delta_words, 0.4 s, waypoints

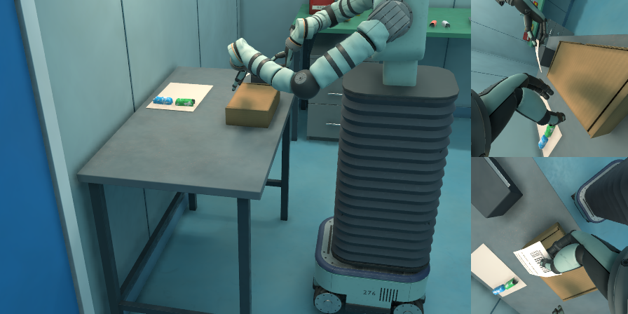R 118 718 2086, -93 34 13, 34 94 -4, 0, tips 13 35 104, 17 44 105, 4 43 105. L -13 733 1920, -33 93 17, -33 5 -94, 41, tips 13 -12 105, 18 -66 105, 4 -66 105. Base. Camera 876, -1 47 88, 100 2 0

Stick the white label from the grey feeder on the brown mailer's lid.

R left 30 down 1 near 86 tipright 2 open 1t501510496i500493497m501497499 L right 0 open 1t500500500m500500500 B500500500
